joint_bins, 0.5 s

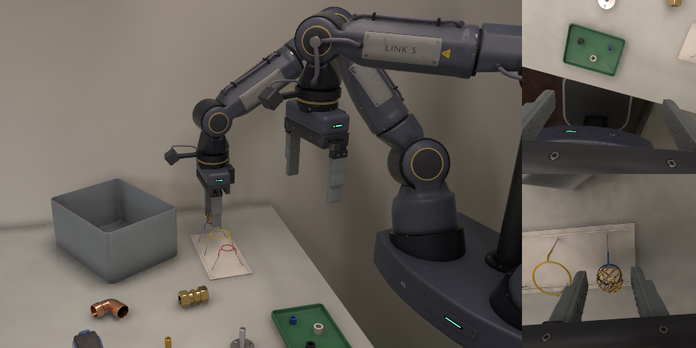R joints 24 28 8 91 -27 59 5, 470 -380 65, -1 0 -100, -15 -99 0, 44. L joints -39 37 3 66 -17 91 44, 443 -44 273, 0 0 -100, 0 -100 0, 110. Torso joints 440. Camera 905 636 610, -44 -82 -37, -88 47 3

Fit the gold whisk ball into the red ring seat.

128 128 128 127 128 129 128 61 128 128 128 128 128 128 128 255 128
